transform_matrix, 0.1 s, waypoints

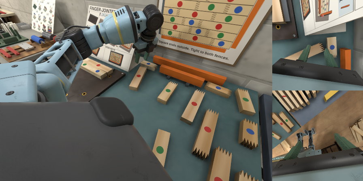R 305 -306 1158, 0 0 -100, 0 -100 0, 110. L 511 530 931, -2 27 -96, 100 5 -1, 47. Base. Head 57 44. Camera 181 69 1244, 39 61 -69, 84 -54 0
right matrix: 1.000 0.000 0.001 0.305 0.000 -1.000 0.000 -0.306 0.001 0.000 -1.000 1.158; gripper: 0.110
left matrix: -0.050 0.999 -0.022 0.511 0.960 0.054 0.273 0.530 0.274 -0.008 -0.962 0.931; gripper: 0.047
base: 0.000 0.000 0.000
head: 0.998 0.765

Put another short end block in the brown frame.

left matrix: -0.285 0.954 -0.093 0.561 0.908 0.300 0.292 0.551 0.306 -0.001 -0.952 0.922
head: 0.993 0.764
